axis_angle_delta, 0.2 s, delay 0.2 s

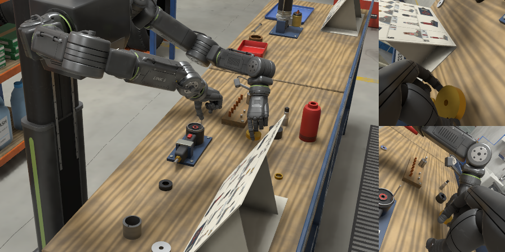R 469 18 193, -2 17 -99, 22 96 16, 15, tips 13 20 104, 13 59 105, 5 36 62, -8 34 55, -18 33 50. L 571 162 89, 12 5 -99, -25 97 1, 27, tips 12 -12 104, 13 -67 105, 5 -38 53, -8 -35 48, -18 -34 44. Base. Camera 1070 -1224 920, -41 77 -49, 87 48 4

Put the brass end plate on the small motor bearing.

right position: 0.0 0.0 0.0; gripper: 1.5; thumb: 0.0 0.0 0.0; index: 0.0 0.0 0.0; middle: 0.0 0.0 0.0; ring: 0.0 0.1 -0.1; little: 0.0 0.0 0.0
left position: -5.1 -0.7 2.3; rotation: -0.10 0.02 -0.99 19.6; gripper: 1.2; thumb: 0.1 -1.9 -0.4; index: 0.2 1.9 -0.4; middle: 0.0 0.0 0.1; ring: 0.0 0.0 0.1; little: 0.0 0.0 0.0
base: 0.0 0.0 0.0
